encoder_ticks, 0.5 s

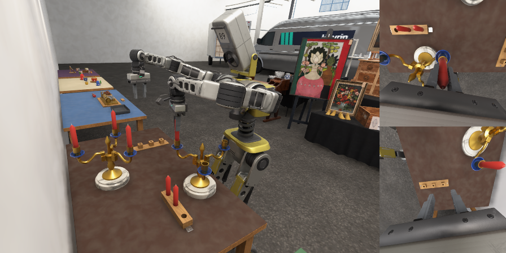R joints 111 38 -95 73 -76 102 110, 521 -240 1135, -1 0 -100, 96 27 -1, 40. L joints 105 24 -95 101 103 -89 -109, 408 53 1049, 0 2 -100, -10 -100 -2, 20. Torso joints 440. Base. Camera 703 873 1418, -37 -85 -38, -92 39 4
3307,2477,963,2876,1183,3208,3302,40,3237,2319,964,3198,3219,1031,808,20,440,0,0,2048

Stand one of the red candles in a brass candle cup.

3307,2477,963,2876,1183,3208,3302,40,3222,2323,956,3207,3203,1043,812,16,440,0,0,2048
